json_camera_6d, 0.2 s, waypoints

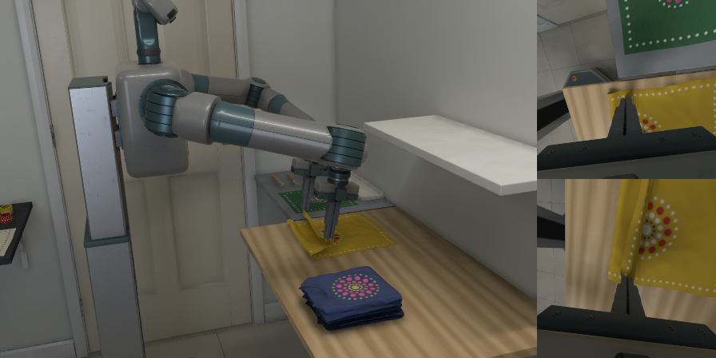R 185 169 1746, -13 96 26, 96 5 29, 2. L 128 95 1986, -13 96 26, 96 5 29, 2. Base. Camera 764, -5 -95 -30
{"right": {"position": [0.185, 0.169, 1.746], "rotation": [-0.262, -0.282, 0.923, 0.956, 0.054, 0.288], "gripper": 0.002}, "left": {"position": [0.128, 0.095, 1.986], "rotation": [-0.261, -0.283, 0.923, 0.956, 0.053, 0.287], "gripper": 0.002}, "base": [0.000, 0.000, 0.000]}

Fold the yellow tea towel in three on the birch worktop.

{"right": {"position": [0.192, 0.175, 1.748], "rotation": [-0.261, -0.281, 0.923, 0.957, 0.049, 0.285], "gripper": 0.000}, "left": {"position": [0.135, 0.100, 1.990], "rotation": [-0.262, -0.281, 0.923, 0.957, 0.045, 0.285], "gripper": 0.000}, "base": [0.000, 0.000, 0.000]}
